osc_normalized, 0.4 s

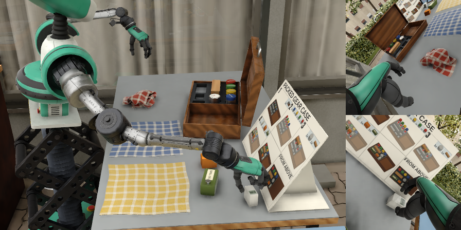R 515 -712 881, 15 -2 -99, 98 -14 15, 44, tips 15 17 125, 23 76 126, 7 76 126, -10 40 66, -22 39 59. L 439 313 1000, -1 0 -100, -63 77 0, 70, tips 15 -4 124, 24 -89 126, 7 -89 125, -10 -40 66, -22 -39 59. Base. Camera -50 -1663 1702, 28 84 -46, 94 -33 -3

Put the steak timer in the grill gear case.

[0.008, 0.000, -0.090, 0.004, 0.014, -0.001, 0.12, 0.000, 0.007, 0.000, 0.000, 0.000, 0.000, 0.000, 0.000, 0.000, 0.000, 0.000, 0.000, 0.000, 0.000, 0.000, 0.000, 0.000, 0.000, 0.000, 0.000, 0.000, -0.46, 0.000, 0.000, 0.000, 0.000, 0.000, 0.000, 0.000, 0.000, 0.000, 0.000, 0.000, 0.000, 0.000, 0.000, 0.000, 0.000, 0.000, 0.000]
